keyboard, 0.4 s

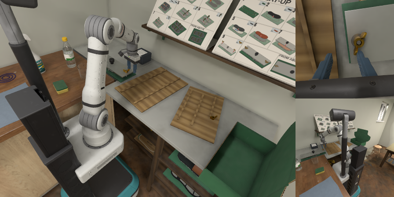R -59 638 979, 0 100 0, -70 1 71, 48. Base. Camera 711, 6 68 73, 100 -8 0

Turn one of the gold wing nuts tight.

> a23 f1 s32 q5 x1
